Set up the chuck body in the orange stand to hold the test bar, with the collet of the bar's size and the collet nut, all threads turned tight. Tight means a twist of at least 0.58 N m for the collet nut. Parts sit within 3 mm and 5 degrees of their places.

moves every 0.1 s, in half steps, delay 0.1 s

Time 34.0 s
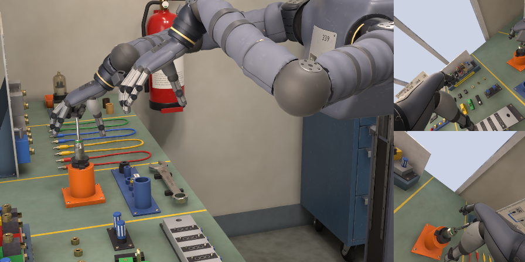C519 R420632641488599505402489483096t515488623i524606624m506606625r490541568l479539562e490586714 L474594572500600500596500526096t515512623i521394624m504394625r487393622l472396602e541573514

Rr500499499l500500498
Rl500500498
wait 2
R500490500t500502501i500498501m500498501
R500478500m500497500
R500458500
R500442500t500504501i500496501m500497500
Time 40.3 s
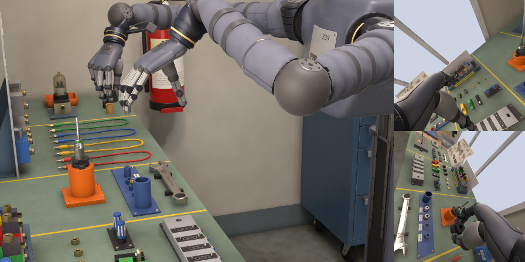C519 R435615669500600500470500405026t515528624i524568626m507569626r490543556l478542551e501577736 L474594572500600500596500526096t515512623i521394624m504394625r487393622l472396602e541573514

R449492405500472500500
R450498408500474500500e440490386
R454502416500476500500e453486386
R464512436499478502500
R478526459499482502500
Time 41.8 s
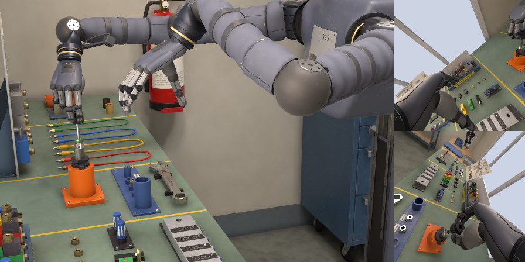C519 R420622642501600500505500400026t516528624i524569626m506569625r490543556l478542551e485579700 L474594572500600500596500526096t515512623i521394624m504394625r487393622l472396602e541573514

R500528500
R502536501
R502542501
R500536500
R500530500
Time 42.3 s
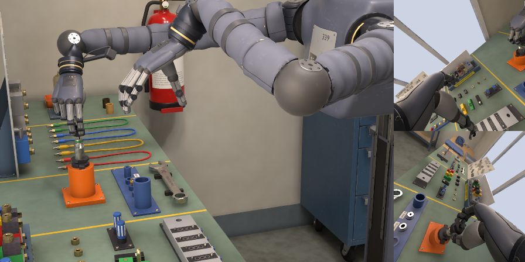C519 R420632642501600500505500400026t516528624i524569626m506569625r490543556l478542551e486584699 L474594572500600500596500526096t515512623i521394624m504394625r487393622l472396602e541573514

R500520500t500509497i499495498
R500516500
R500508500
hold
hold
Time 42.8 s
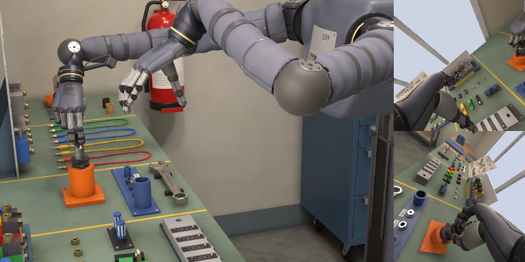C519 R420635642500600500505500400026t515527624i524568625m505568625r490543556l478542551e486585699 L474594572500600500596500526096t515512623i521394624m504394625r487393622l472396602e541573514

hold
hold
R502502501
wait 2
R500502500502538501500t501512497i499495499m501495498e510500552
R500502500502578501500t501517495i499492498m501493497
R501502503499588502500t501518495
R500502500497582501500m500492498
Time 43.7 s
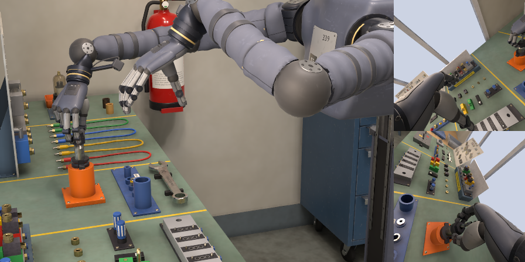C519 R420636642500600501462501408025t514528624i524568625m506569624r490543556l478542551e489585713 L475594572500600500596500526096t515512623i521394624m504394625r487393622l472396602e541573514

R500502500499578502500t503517495i498491498
R499502497500578500500
R498502499498578499500
R498502499500580500500
R498502499500588500500
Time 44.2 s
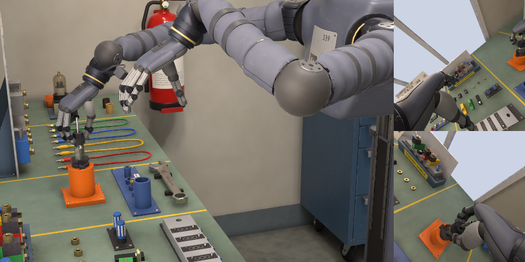C519 R420636642500600500410500457025t515528624i524568625m506568625r490543556l478542551e490582717 L475594572500600500596500526096t515512623i521394624m504394625r487393622l472396602e541573514

R498502499500598500500
R498502499500604500500
R498502499500610500500e478506413
R497502501500612500500
R497502501503612499500t502516496i499492498m500493498
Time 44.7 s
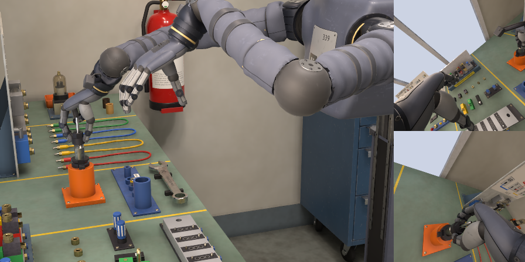C519 R420636642499600499413500550025t515528624i523568625m506568625r490543556l478542551e485584698 L475594571500600500596500526096t515512623i521394624m504394625r487393622l472396602e541573514

R498504499501606498500t501507498i500497499m500497499e492502382
R500504500501600498500t501500500i500501500m500501500
R500502500501566498500t501499500i500502500m500502500
R502502501501492498500t501498500i500504500m500503500
R502502501500430500500t501497500i500504500m500503500
